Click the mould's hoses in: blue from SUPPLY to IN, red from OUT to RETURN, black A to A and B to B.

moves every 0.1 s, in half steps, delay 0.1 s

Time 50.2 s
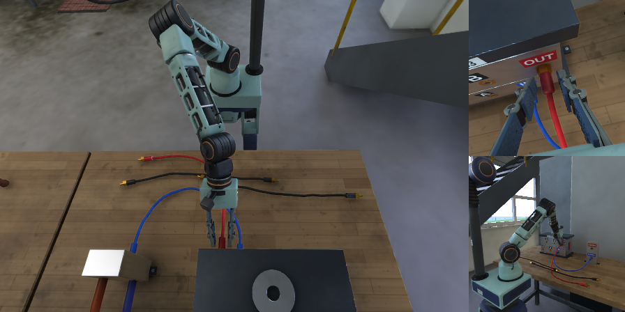C558 R486667287499579438400500502036e456578406

R491434547500504500500
R479426562500514500500
R468430572500524500500e524442580
R456446579500532500500e532446583
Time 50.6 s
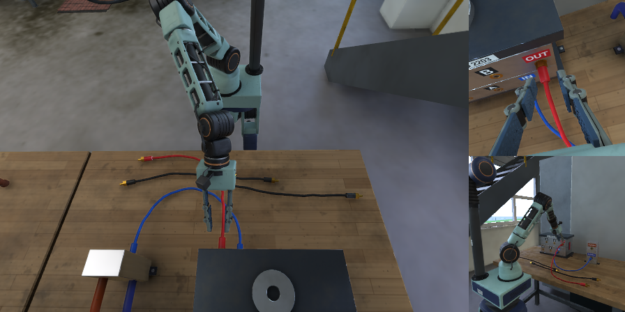C558 R482653298495578438400500509036e459567421

R444464586502536501500
R436482587502536501500
R430500586500536500500
R425514582500536500500
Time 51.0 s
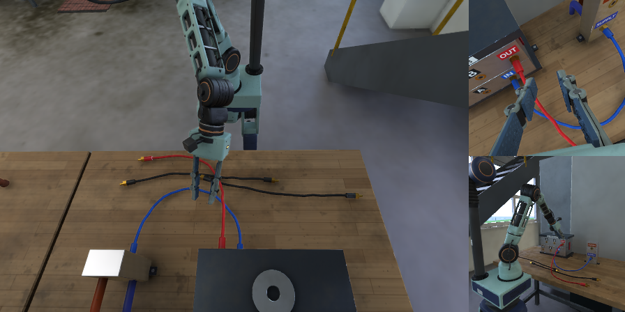C558 R470646317479578441406500534036e470557439

R425522578502536501500
R425532575502536501500
R423538574502536501500
R425542571502536501500
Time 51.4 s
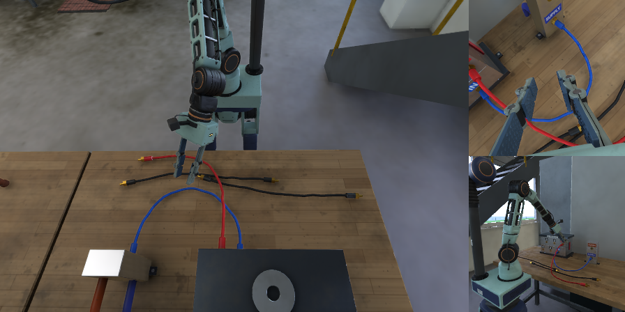C558 R454652334464578449419501558036e477555447

R428544567502536501500
R426548566502536501500
R426550566499536502500
R429550566499534502500
